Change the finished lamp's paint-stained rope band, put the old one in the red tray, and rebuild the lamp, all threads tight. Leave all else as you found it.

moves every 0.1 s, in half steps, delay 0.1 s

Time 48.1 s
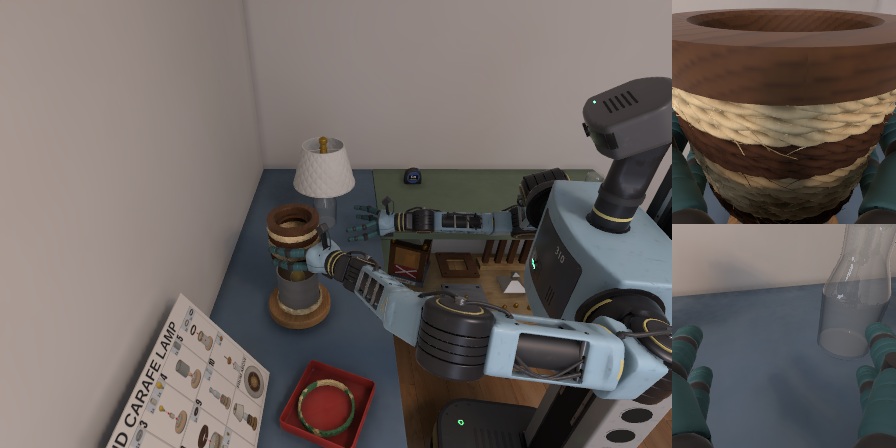C534 R510683519405517525526500597112t518433630i519567631m481567630r481433631e639669496 L471648444433517572573500568112t519567629i519432629m481434630r481565631e535607339

R518514595502528504500e481524473
R513508561
R507504532
hold
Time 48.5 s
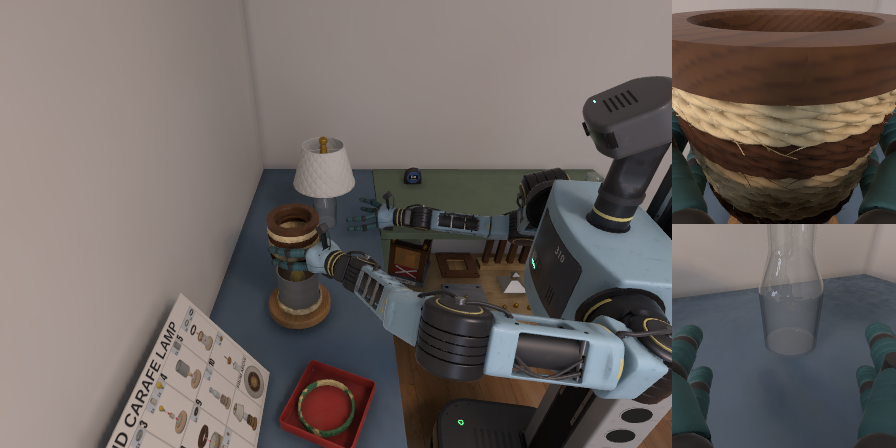C534 R513685534409514538538500592112t518433630i519567631m481567630r481433631e637672493 L471648444433517572573500568112t519567629i519432629m481434630r481565631e535607339

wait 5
L502496496
R502496498
hold
hold
hold
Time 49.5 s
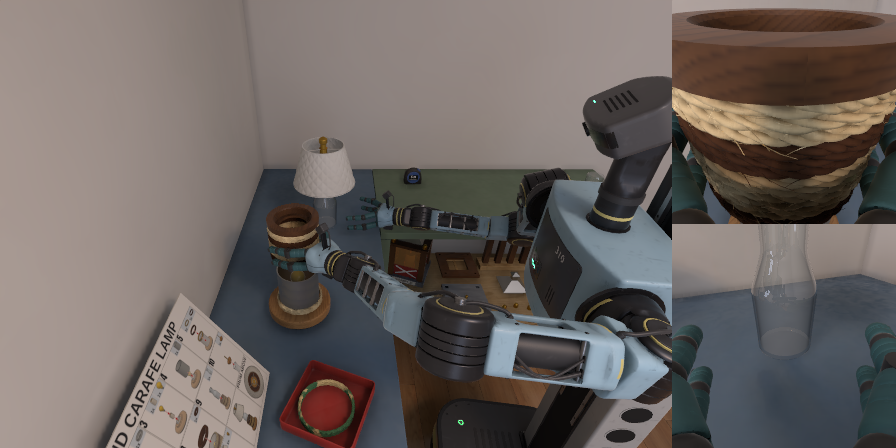C534 R513685535409514539539500592112t518433630i519567631m481567630r481433631e637673492 L471647443433517572573500568112t519567629i519432629m481434630r481565631e535607339

R476508507500502502500 L502524498502500500500
R449518518500504502500 L504548498502500502500
R417526532 L504562500
R398528541 L502560500502500502500
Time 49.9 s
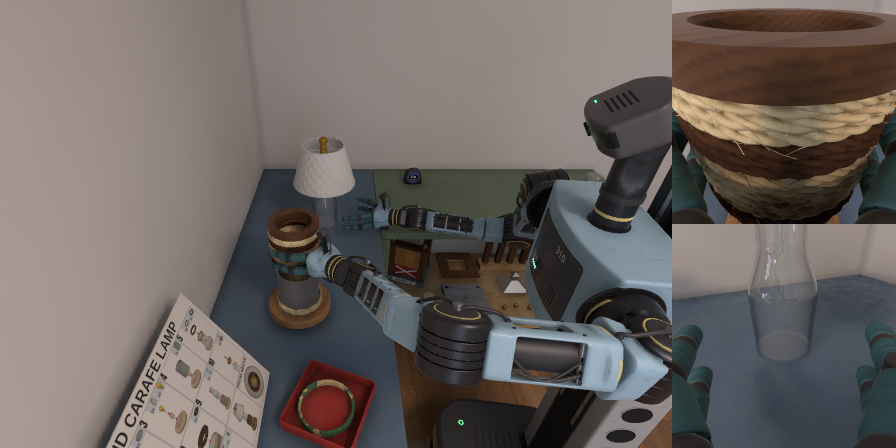C534 R506687538409513540541500591112t518433630i519567631m481567630r481433631e629675492 L471653443433517572573500568112t519567629i519432629m481434630r481565631e534612339

R394524543500502498500 L504550500
R400516543t500507501i500493500m500492501r500506501 L504542498t499478506i501536507m501536506r501466505
R421508534t500514501i500487500m500486501r500512501 L504536496
R443502525i500488500m500487500r500513500 L504536496
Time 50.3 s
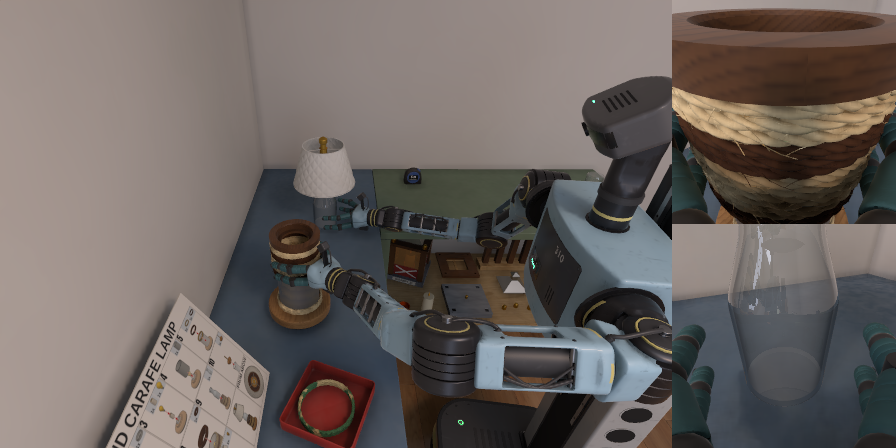C534 R490691545410514541541500591104t518441632i519561631m481560631r481439632e610674493 L471661444433516572573500568112t518567629i519432629m481434630r481565631e534618340

R469500513t500511500i500489500m500488500r500511500 L502538496
Rt500510500i500489500m500489500r500510500 L502544498
R496498500500500500500t500504500i500491500m500495500r500509500 L502548498
Rt500498500i500496500m500495500r500504500 L502550498
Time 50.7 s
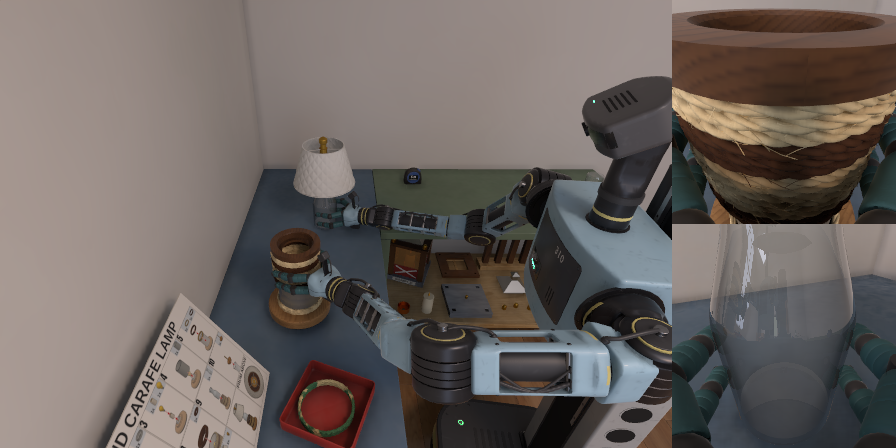C534 R486692547410514541541500591082t518451631i519549631m481549631r481450632e605672494 L471667444433516572573500568112t518567629i519431629m481434630r481565631e534622341

Rt500503500i500495500m500494500r500504500 L504552498
Rt500514500i500481500m500480500r500518500 L504552498
Rt500523499i500468497m500467497r500532498 L502552498
Rt500525498i500464495m500463495r500536496 L502550496
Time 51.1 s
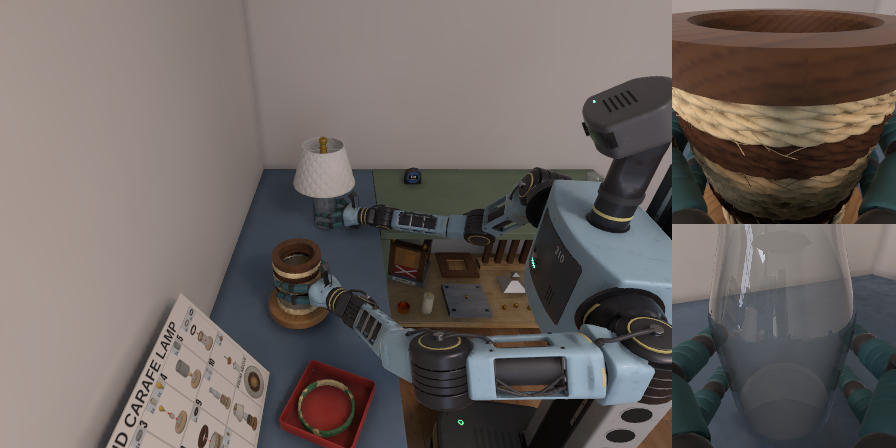C534 R486692547410514541542500591078t518453631i519547631m481547631r481452631e605672494 L471677444433516572573500568112t518567629i519431629m481434630r481565631e535630343

L502544498
Ri500464495 L504536498
L504524498
Lt500483505i500527507m500527506r500475505
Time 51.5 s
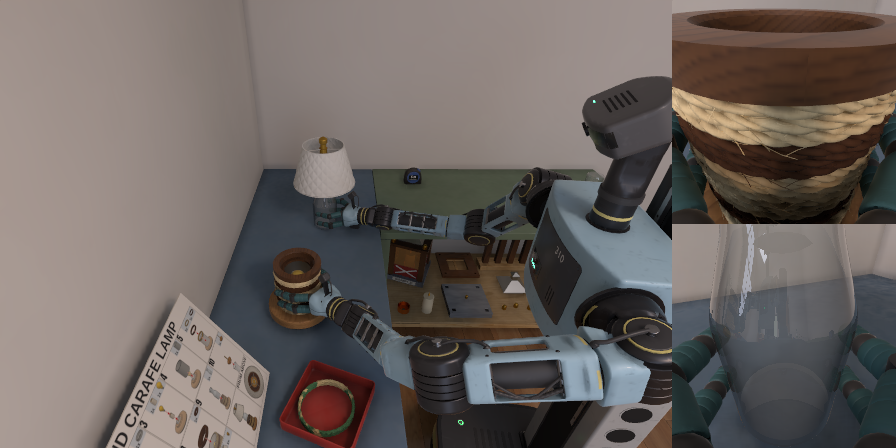C534 R486692547410514541542500591078t518453631i519547631m481547631r481453632e605672494 L471684444433516572573500568112t518567629i519431629m481434630r481565631e537635344

Lt500495502i500509503m500509503r500492503
Lt500501500i500499500m500499500r500501500
L502500498t500503499i500497499m500497499r500503499
Lt500504498i500496498m500496498r500504498
Lt500512492i500489492m500487491r500514491
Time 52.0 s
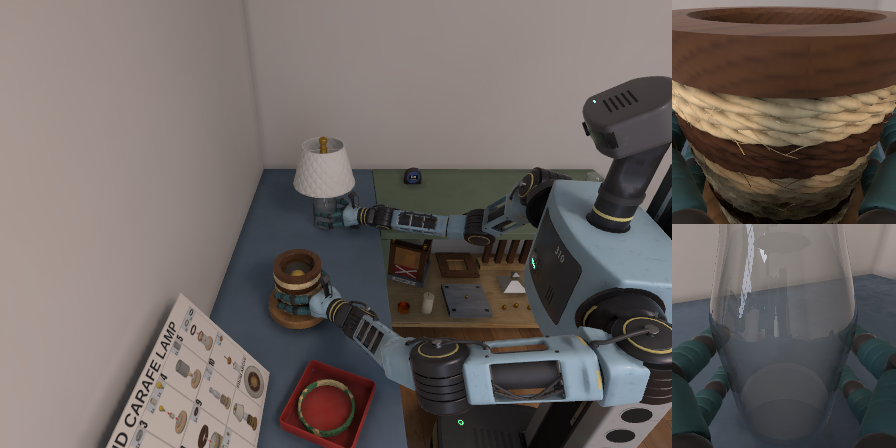C534 R486692547410514541542500591078t518453631i519547631m481547631r481453632e605672494 L471684444433516572573500568112t518571628i519428627m481430629r481569629e537636345

Lt500512492i500489492r500512492
Lt500506496i500494496m500493495r500508495
Lt501500500i500499500m500498499r500502499
Lt500498501i500502502m500501501
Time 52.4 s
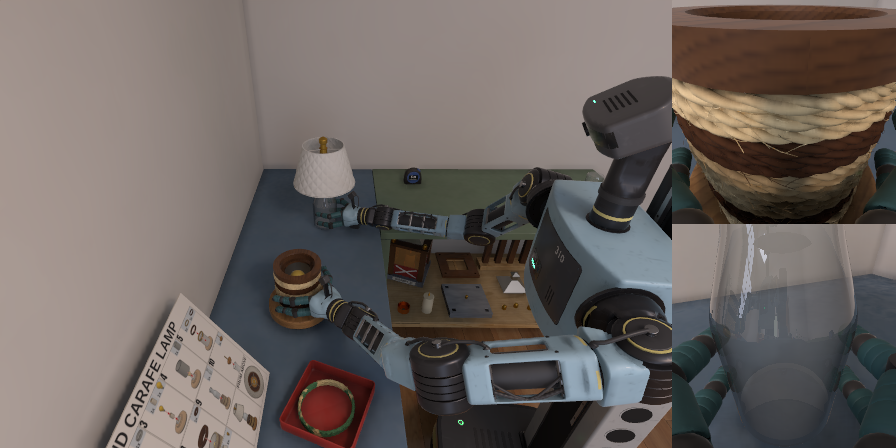C534 R486692547410514541542500591078t518453631i519547631m481547631r481453632e605672494 L471685444433516572573500568112t518581621i519418621m481420622r481580622e537636345

hold
hold
R502470498t500532495i500451488m500451487r500547489 L517494481
R500442496t500534494i500449486m500448485r500550487 L534492462
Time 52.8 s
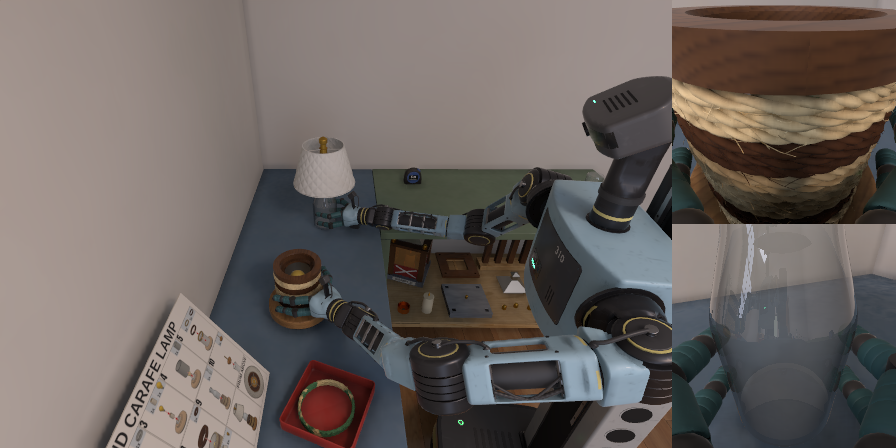C534 R486691547410515541542500591077t518454631i519547631m481547631r481453632e605672494 L471684443433516572573500568112t518580622i519420623m481421623r481580623e537636344

R497410484i500448486m500447485r500550487e518474539 L557488437
R496394466502498502500t501532495i500450487m500449486r500548488 L574482421
R493390440502496502500t501530496i500452489m500452488r500545490 L586480410502502500500
R488392420502494502500t500529497i500455491m500454490r500543492 L590484410502504500500e508472406
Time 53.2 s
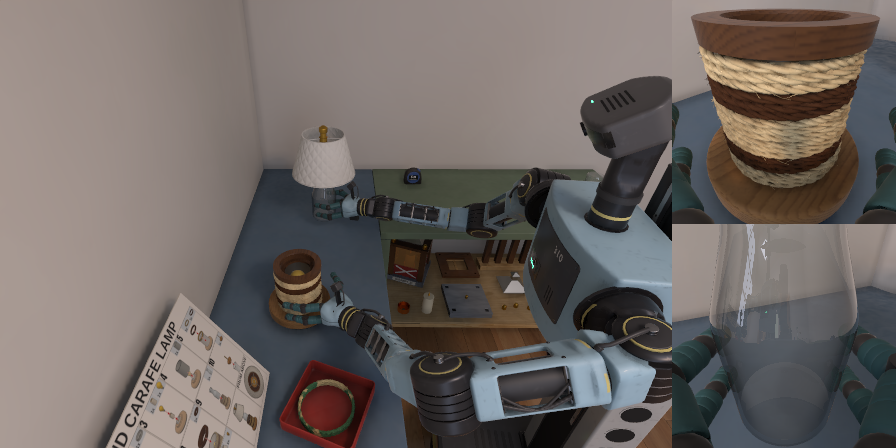C534 R485677543410514541541500591077t519454631i519547631m481547631r481454631e609668500 L482683432432516572573500568112t518580622i519420623m481421623r481580623e536631331

R482398403500492500500t500527497i500456491m500456491r500541492 L594488416502508500500
R481406393500492500500i500457491m500457491 L597490423502512500500
R481412385500490500500i500457492r500540493e478496499 L589492436500516500500
R481420381500490502500i500458492e474500491 L576494450502514502500
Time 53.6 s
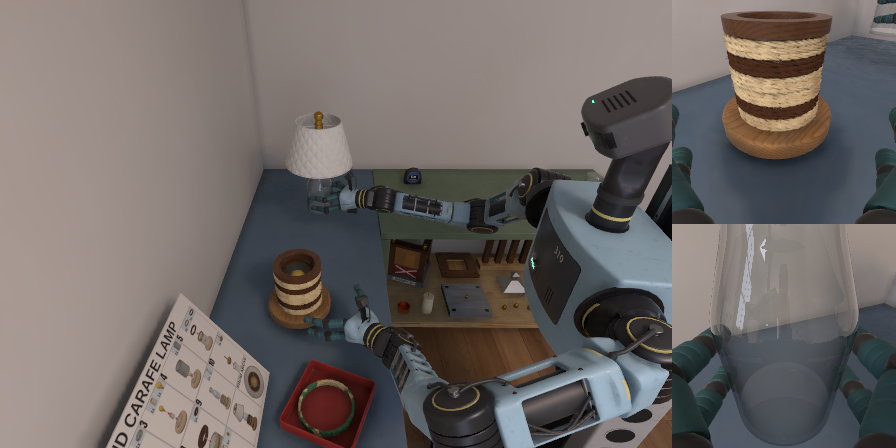C534 R481663527408515537538500593077t518454631i519547631m481547631r481454631e607667501 L496681420436516575576500565112t518580622i519420623m481421623r481580623e538628316

R480426377502490502500e467502487 L551496468
R482434375502488502500e461506480 L527498483502506500500
R482440371500488502500e457508474
R482446369500488500500e452508468 L506498498500502500500
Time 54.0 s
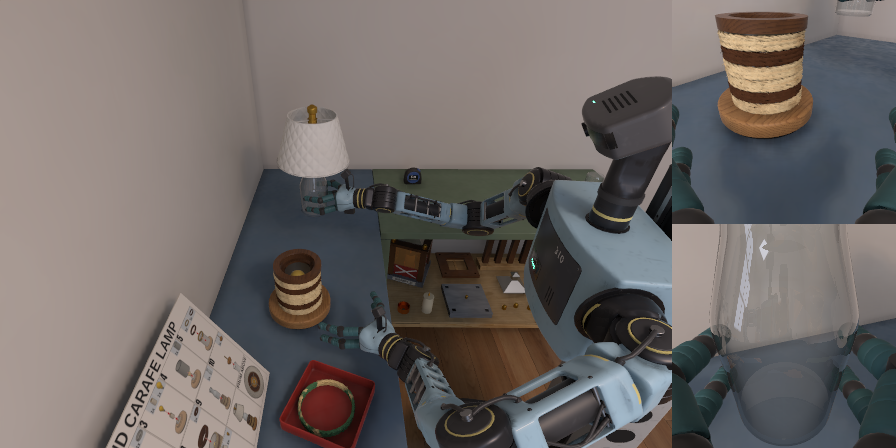C534 R478652508406514532533500595077t518454631i519547631m481547631r481454631e602668498 L502681416439516578579500561112t518580622i519420623m481421623r481580623e540628311

R482452365500488500500e450508462 L504498498
R484456363500486500500e448508456
R484462363500486502500t500526498m500457492e450510452
R486466361500486502500e450508448
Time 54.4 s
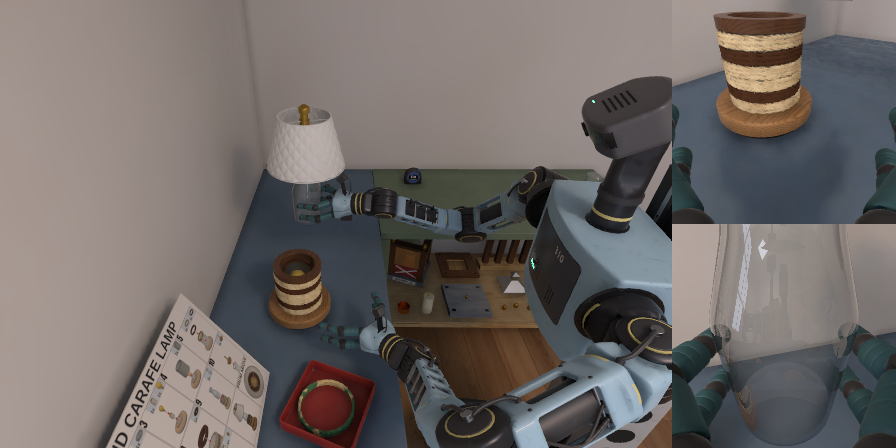C534 R475647489405515527527500596077t518454631i519547631m481547631r481454631e596669493 L502681416440516578579500561112t518580622i519420623m481421623r481580623e540627311

R486474361500486502500e451508446
R486480361500484500500t500527497i500456491m500456490r500541492e453506442
R488488360500484500500t501528497i500455491m500454490r500542492e457506440
R488492362500484500500e461506438
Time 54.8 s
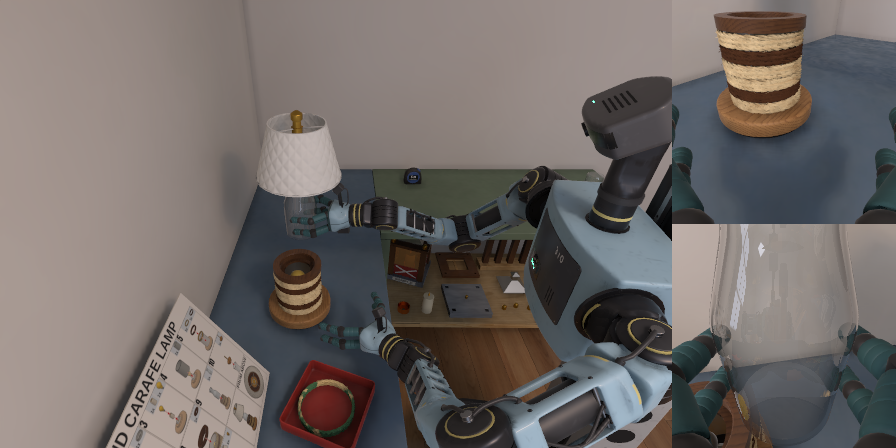C534 R472643466403514520520500598077t518454631i519547631m481547631r481454631e588671484 L502681416440516578579500561112t518580622i519420623m481421623r481580623e540627311

R492498376500486500500e467504443
R495500398500488502500e476502453
R499502434
hold
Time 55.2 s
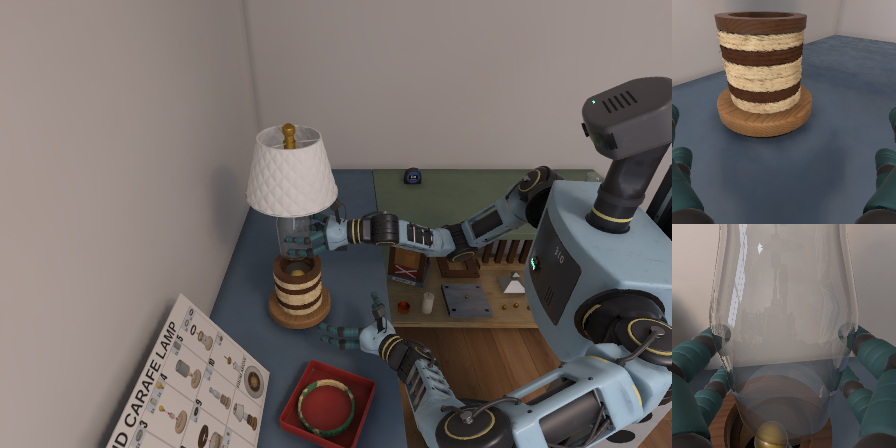C534 R470644447402514513513500599077t519454631i519547631m481547631r481453631e583672475 L502681416440516578579500561112t518580622i519420623m481421623r481580623e540627311

hold
R504496498500498500500
hold
Rt500528497i500456491m500455490
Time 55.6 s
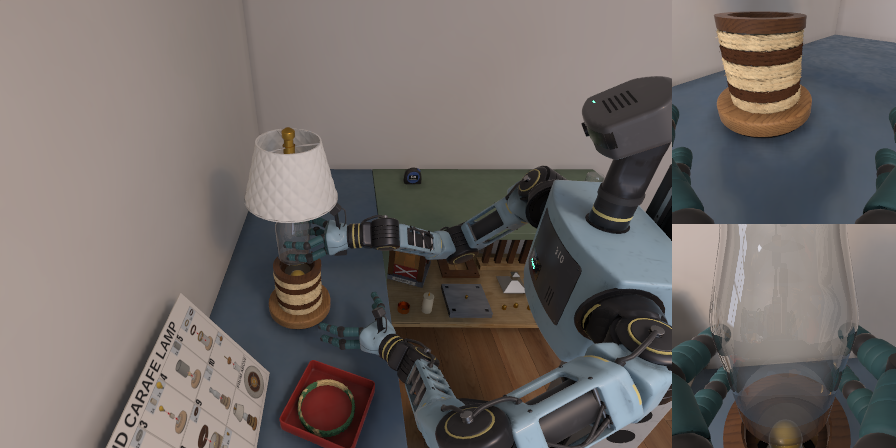C534 R470644445402514512512500599077t519454631i519547631m481547631r481453631e582672473 L502681416440516578579500561112t518580622i519420623m481421623r481580623e540627311

hold
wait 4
R506506500500500496500
R508520502498500492500
R510530502498500492500
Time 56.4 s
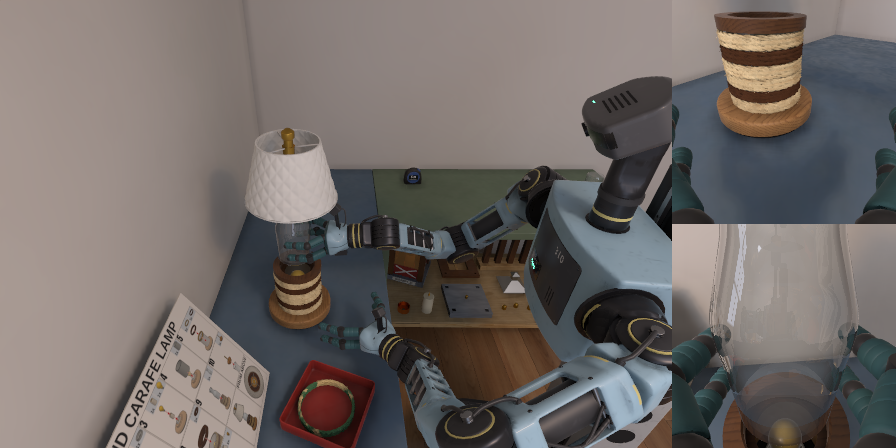C534 R470645445402516511511500599077t518454631i519547631m481547631r481454631e583672473 L502681416440516578579500561112t518580622i519420623m481421623r481580623e540627311

R508534502
R506536500500500496500
R504534500
R504532498
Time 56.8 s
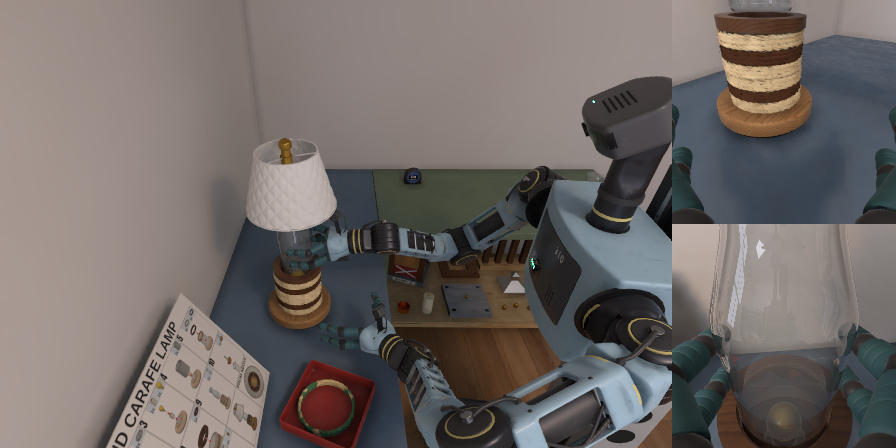C534 R470651445402518511512500599077t518454631i519547631m481547631r481454631e584674473 L502681416440516578579500561112t518580622i519420623m481421623r481580623e540627311

R504524498e508506504
R504514500
R504508500t500521499i500466496m500466496r500532497
Rt500507500i500488500m500488500r500511500
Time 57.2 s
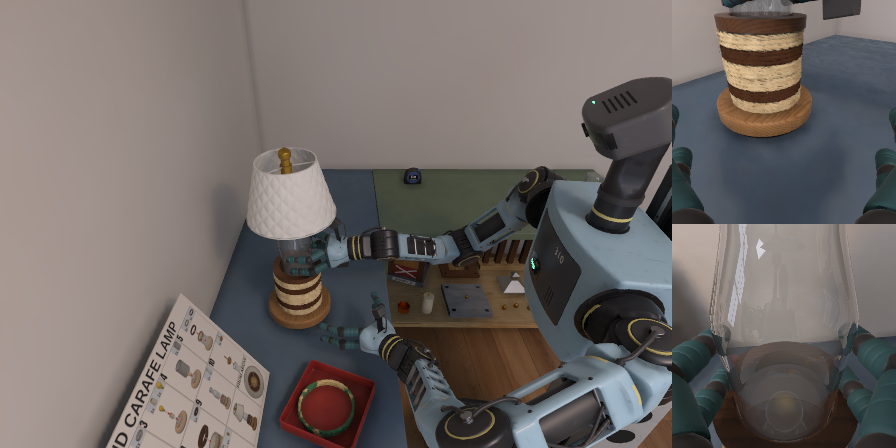C534 R471656445402519511511500599077t518454631i519547631m481547631r481453632e586675473 L502681416440516578579500561112t518580622i519420623m481421623r481580623e540627311

R504500500t500499500i500501500m500501500r500499500
Rt500497500i500503500m500503500r500497500 L502500502
Rt500496500i500505500m500505500r500495500
Rt500483500i500516500m500516500r500483500
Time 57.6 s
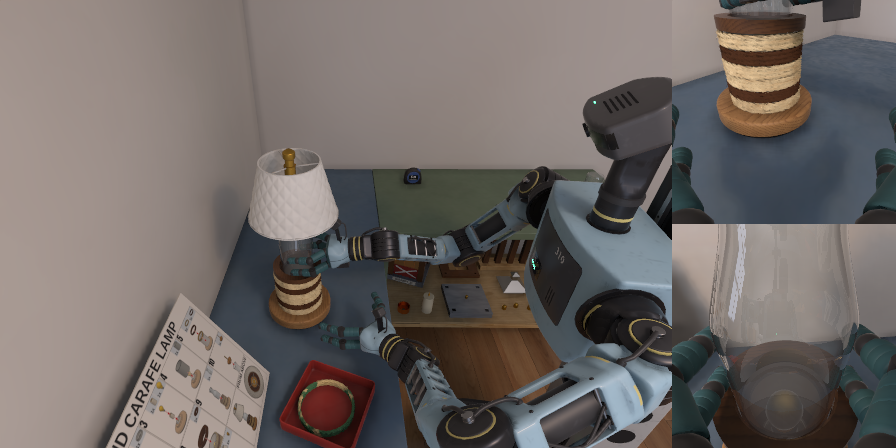C534 R471656445402518511511500599084t518450631i519551631m481550631r481450632e586675473 L502681416440516578579500561112t518580622i519420623m481421623r481580623e540628311

hold
Rt500490500i500509500m500510500r500490499
Rt500498500m500503500
hold
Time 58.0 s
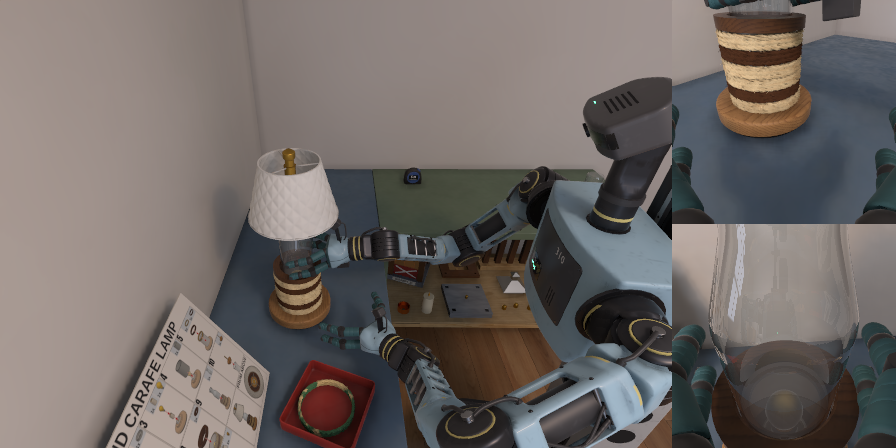C534 R471656445402519511511500599112t518435631i519564631m481565631r481436631e586675473 L502681416440516578579500561112t518580622i519420623m481421623r481580623e540628311

hold
Rt500501500
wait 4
R500498500
hold
hold
hold
R524500499
R548500496
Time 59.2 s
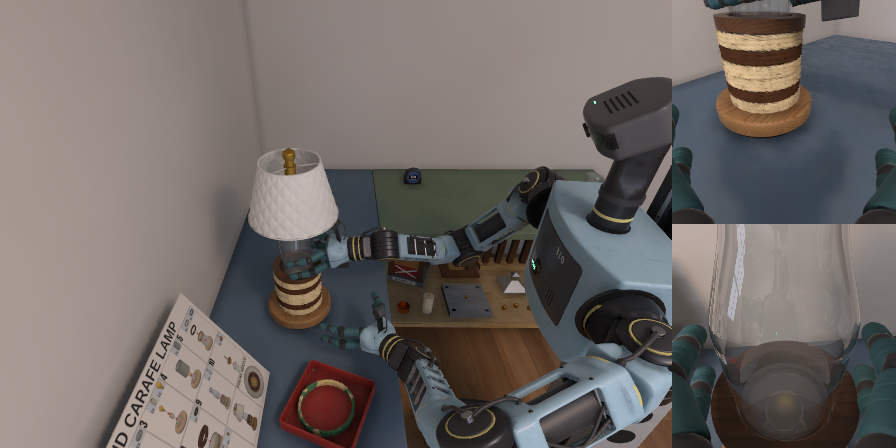C534 R471656445402519511511500599112t518436631i519564631m481565631r481436631e587675473 L502681416440516578579500561112t518580622i519420623m481421623r481580623e540628311

R578500492e551520514
R598498490e563522517
R612498487e573524519
R619498485500502500500e577524514
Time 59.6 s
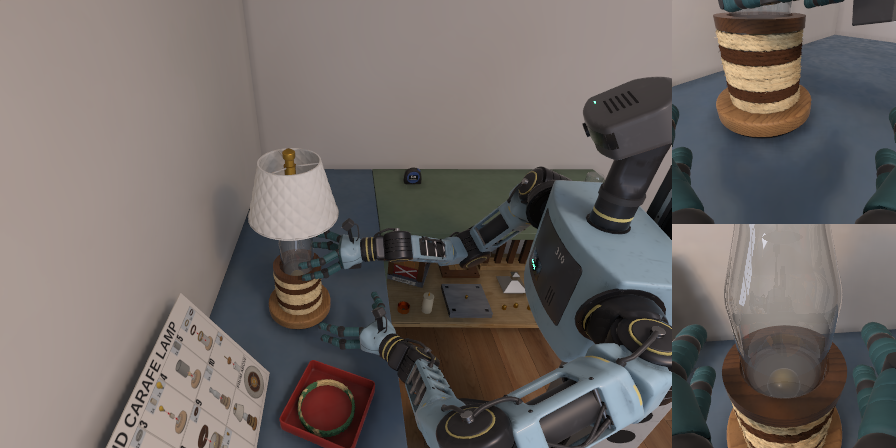C534 R483656444402519511511500599112t518436631i519564631m481565631r481436631e596679476 L502681416440516578579500561112t518580622i519420623m481421623r481580623e540628311

R619498483e579522510
R617500483500504500500e576518507
R601500485e568514503
R584500488500504500500e556510499
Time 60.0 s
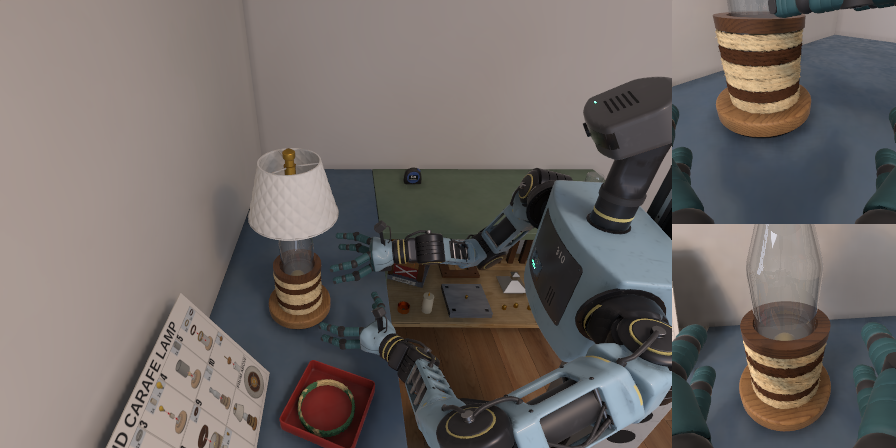C534 R501656441402519512512500599112t518436631i519564631m481565631r481436631e609682478 L502681416440516578579500561112t518580622i519420623m481421623r481580623e540628311

R554498492e536506498
Re518502497
hold
hold
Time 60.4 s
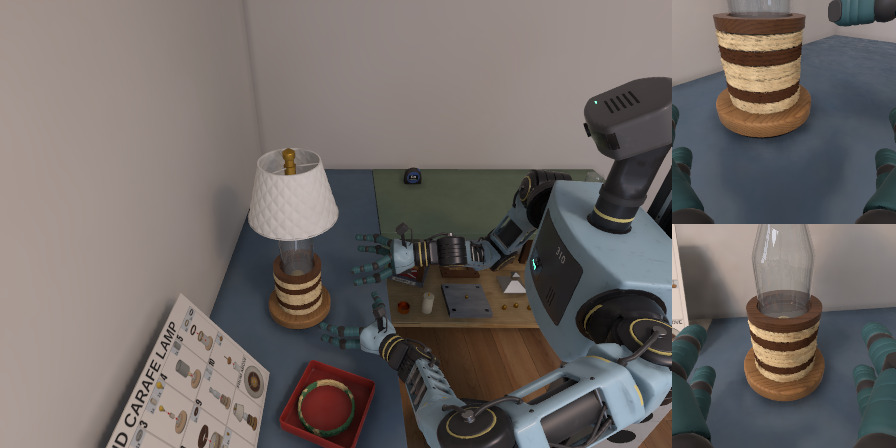C534 R510656440403519513513500599112t518436631i519564631m481565631r481435631e613682478 L502681416440516578579500561112t518580622i519420623m481421623r481580623e540628311

hold
hold
hold
hold
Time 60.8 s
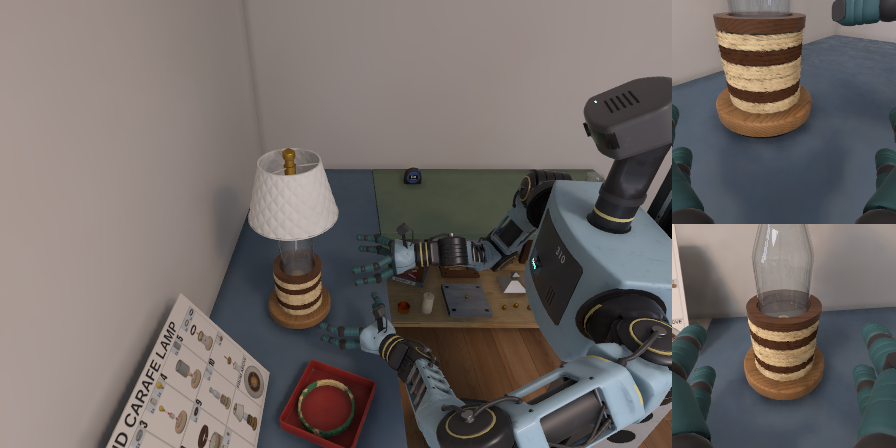C534 R510656440403519513514500599112t518436631i519564631m481565631r481435631e613682477 L502681416440516578579500561112t518580622i519420623m481421623r481580623e540628311

hold
hold
hold
hold
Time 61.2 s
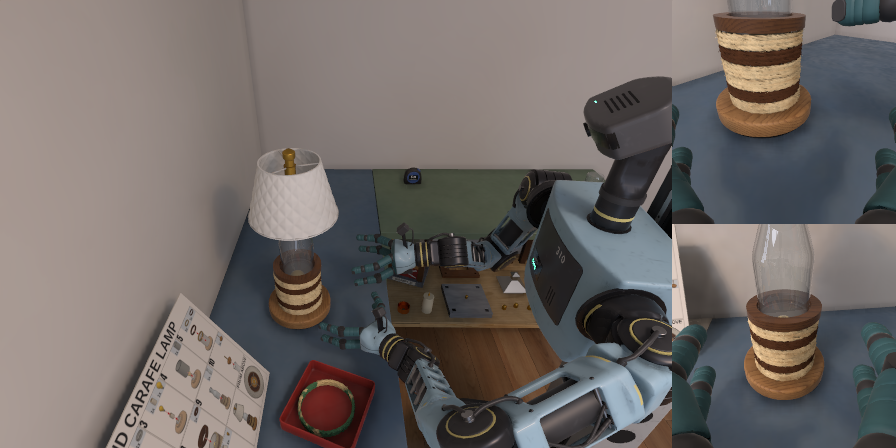C534 R510656440403519513514500599112t518436631i519564631m481565631r481435631e613682477 L502681416440516578579500561112t518580622i519420623m481421623r481580623e540628311

done
